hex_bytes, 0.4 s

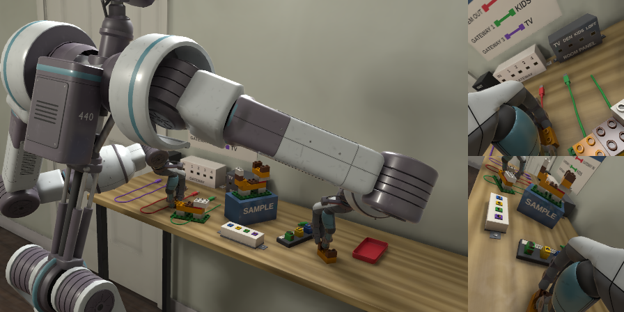R 311 718 1417, 1 100 -2, -33 2 94, 11, tips 22 42 153, 30 72 154, 5 73 154. L -182 744 1731, 1 100 0, -35 0 -94, 27, tips 22 -34 153, 30 -81 154, 6 -82 154. Base. Camera 1547, 2 31 95, 100 -5 0

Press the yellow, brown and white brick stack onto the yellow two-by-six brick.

7F980D85A7FB85D7FFFFF800800800800800800800800800800800800800800800E6380080080080281D8097FF80C804800800800
